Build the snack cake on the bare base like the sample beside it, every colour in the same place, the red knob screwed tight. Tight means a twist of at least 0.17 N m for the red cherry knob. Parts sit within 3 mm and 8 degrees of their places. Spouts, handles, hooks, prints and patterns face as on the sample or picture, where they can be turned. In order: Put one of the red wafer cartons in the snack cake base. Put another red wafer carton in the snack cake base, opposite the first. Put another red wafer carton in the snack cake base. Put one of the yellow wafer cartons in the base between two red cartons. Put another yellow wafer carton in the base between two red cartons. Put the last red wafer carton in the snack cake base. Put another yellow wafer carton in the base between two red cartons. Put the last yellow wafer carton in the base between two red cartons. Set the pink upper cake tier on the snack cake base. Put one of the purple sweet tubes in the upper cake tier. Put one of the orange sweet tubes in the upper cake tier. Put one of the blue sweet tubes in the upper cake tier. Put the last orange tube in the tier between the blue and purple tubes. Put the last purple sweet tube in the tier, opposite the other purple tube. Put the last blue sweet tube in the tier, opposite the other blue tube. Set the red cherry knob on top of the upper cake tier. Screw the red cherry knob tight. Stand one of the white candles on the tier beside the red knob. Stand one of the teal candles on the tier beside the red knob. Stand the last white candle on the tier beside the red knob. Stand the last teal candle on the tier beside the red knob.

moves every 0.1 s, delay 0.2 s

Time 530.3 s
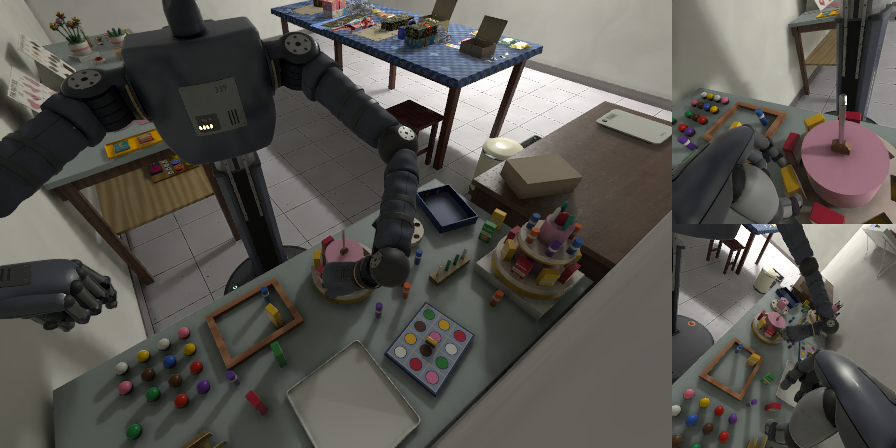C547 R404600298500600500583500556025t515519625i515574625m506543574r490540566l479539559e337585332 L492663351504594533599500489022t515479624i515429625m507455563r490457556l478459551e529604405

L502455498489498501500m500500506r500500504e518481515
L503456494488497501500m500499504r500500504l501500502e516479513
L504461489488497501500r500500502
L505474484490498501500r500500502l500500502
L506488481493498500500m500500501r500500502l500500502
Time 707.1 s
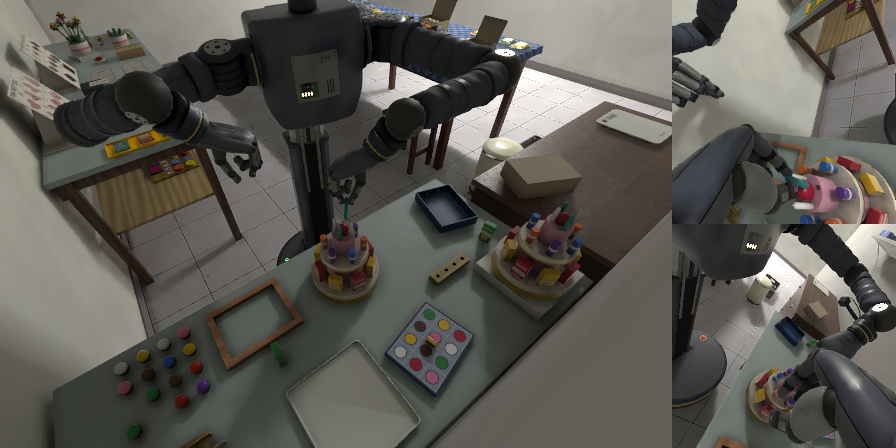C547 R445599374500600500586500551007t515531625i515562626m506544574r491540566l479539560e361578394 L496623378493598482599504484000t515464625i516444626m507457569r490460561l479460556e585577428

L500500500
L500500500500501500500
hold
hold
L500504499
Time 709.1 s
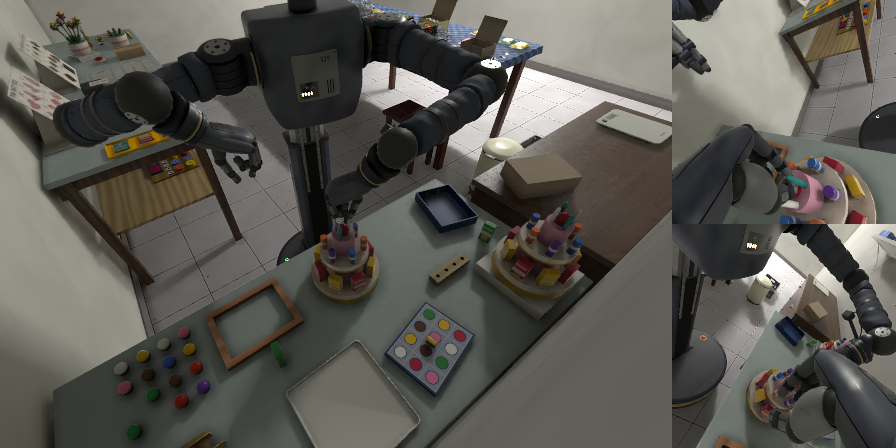C547 R444599374500600500586500551007t515531625i515562626m506544574r491540566l479539560e361578394 L495631375501600502599500484000t515464625i516444626m507457569r490460561l479460556e575579421

L500502499
L500504499
L500505500
L500504500t500497499i501504499m500500499r500499499l500500499
L500503500t500499500i500501500r500500499l500500499
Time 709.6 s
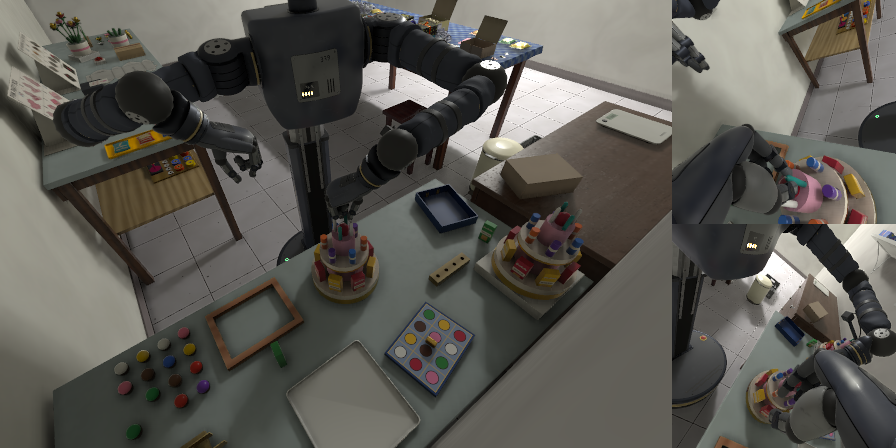C547 R444599374500600500586500551007t515531625i515562626m506544574r491540566l479539560e361578395 L495632375501600502599500484000t515464625i516444626m507457569r490460561l479460556e575580421

Lt500501500i500499500m500500501r500501500l500500501
Lt500502500i499498500m500500501r500500501l500500501
Lt500503500i499497500
Lt500504500i499496500
L500498501i499495500m500500502r500500502l500500501
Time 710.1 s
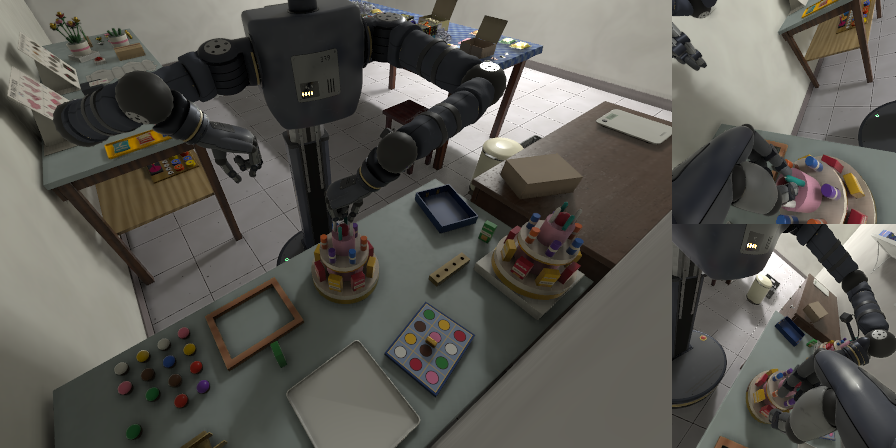C547 R445599374500600500586500551007t515531625i515562626m506544574r491540566l479539560e361578395 L495633375501600502599500484002t515466625i516442626m507457570r490460562l478460556e575580421

L500493501l500500502
L500486500m500500502r500500502
L500474500i500499499m499500502r500500502
L500463500499500500500m499500502r500500502l501500501e502479500
L500458501r500500502e502477501
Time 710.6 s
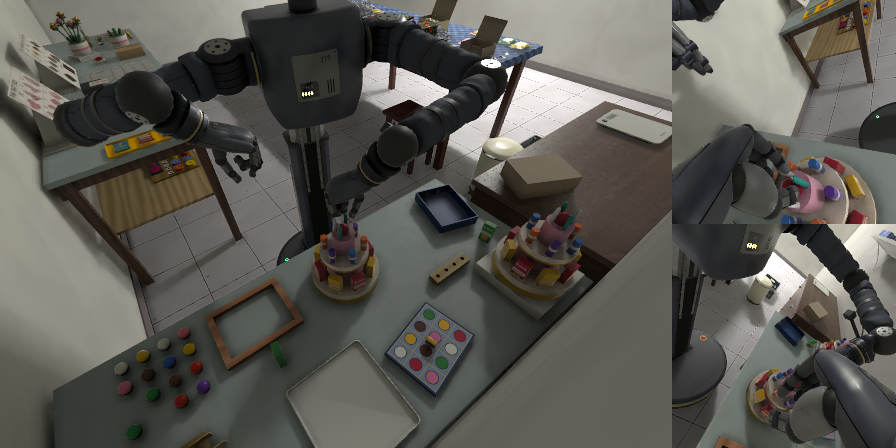C547 R445599374500600500586500551007t515531625i515562626m506544574r491540566l479539560e361578395 L495626375501600502599500484007t515469625i515438626m507456572r490460564l478460558e575577421

L500460501499500501500m500500501e501480501
L500470500l500501501
L501482500
L500492500
hold
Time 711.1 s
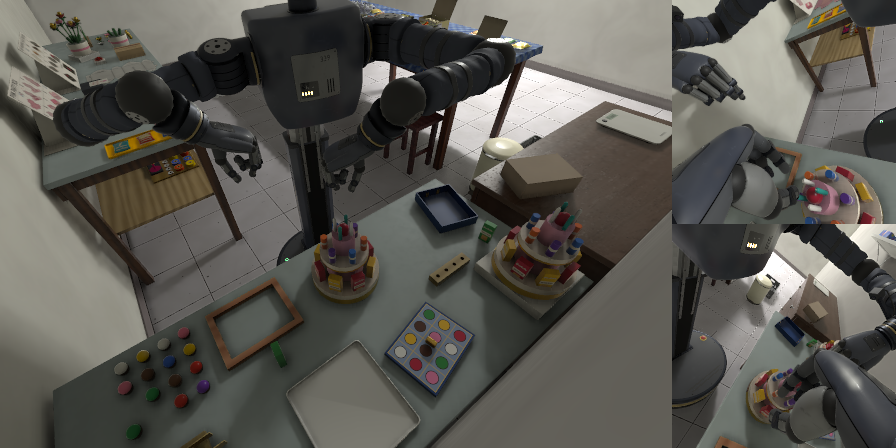C547 R445599374500600500586500551007t515531625i515562626m506544574r491540566l479539560e361577395 L495608375500600500599500484007t515469625i515438625m506456574r490460566l479461559e576568421

L500500500
hold
hold
hold
hold
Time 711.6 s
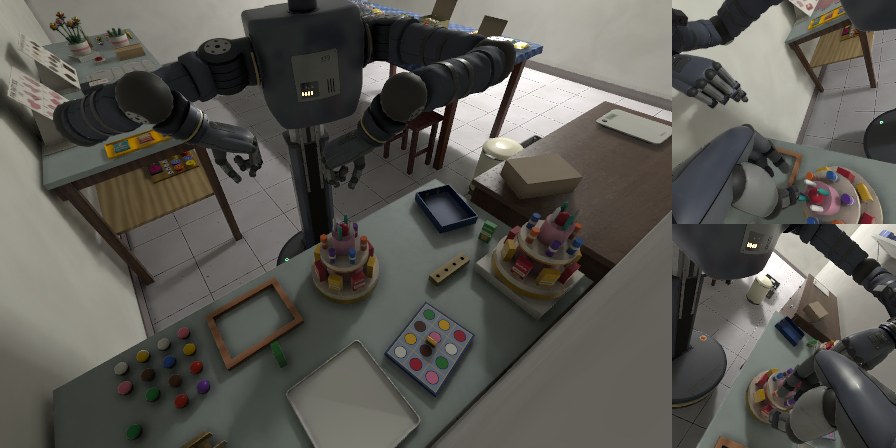C547 R445599374500600500586500551007t515531625i515562626m506544574r491540566l479539560e361577395 L495608375500600500599500484007t515469625i515438625m506456574r490460566l479461559e576568421

hold
hold
hold
hold
hold
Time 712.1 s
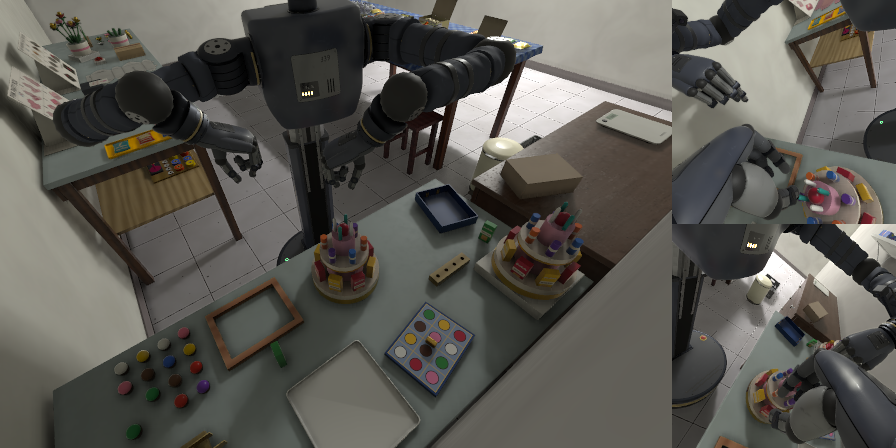C547 R445599374500600500586500551007t515531625i515562626m506544574r491540566l479539560e361577395 L495608375500600500599500484007t515469625i515438625m506456574r490460566l479461559e576568421

hold
hold
hold
hold
hold
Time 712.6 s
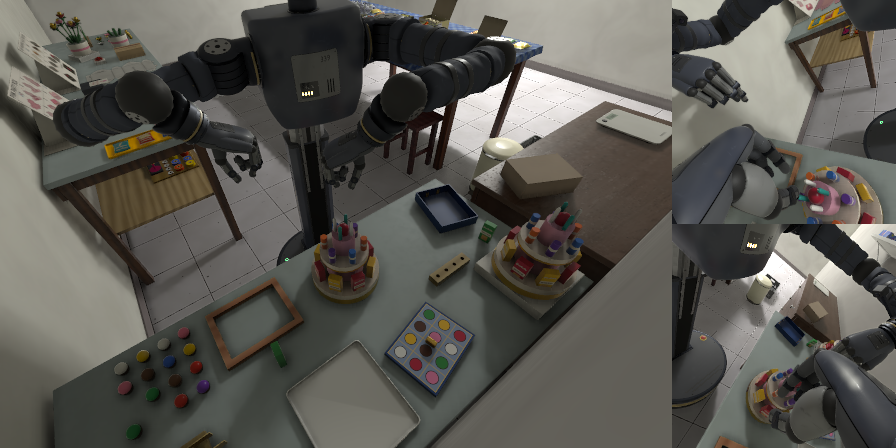C547 R445599374500600500586500551007t515531625i515562626m506544574r491540566l479539560e361577395 L495608375500600500599500484007t515469625i515438625m506456574r490460566l479461559e576568421

done
